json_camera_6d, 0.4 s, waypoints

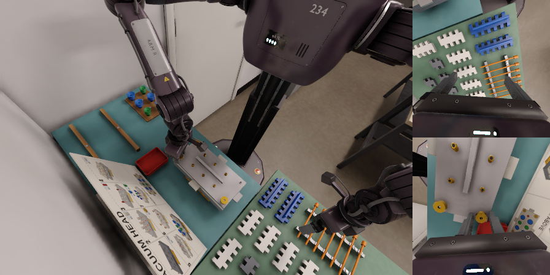R -100 70 707, -10 55 83, -40 74 -54, 35. L 331 246 548, -10 55 83, 92 -28 29, 110. Base. Camera 740, 9 -55 -83
{"right": {"position": [-0.100, 0.070, 0.707], "rotation": [0.912, 0.382, -0.149, -0.398, 0.741, -0.541], "gripper": 0.035}, "left": {"position": [0.331, 0.246, 0.548], "rotation": [-0.388, -0.788, 0.478, 0.916, -0.276, 0.290], "gripper": 0.110}, "base": [0.000, 0.000, 0.000]}

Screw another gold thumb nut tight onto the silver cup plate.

{"right": {"position": [-0.100, 0.069, 0.706], "rotation": [0.994, 0.088, 0.057, -0.042, 0.830, -0.556], "gripper": 0.035}, "left": {"position": [0.331, 0.245, 0.547], "rotation": [-0.388, -0.788, 0.478, 0.917, -0.276, 0.289], "gripper": 0.110}, "base": [0.000, 0.000, 0.000]}
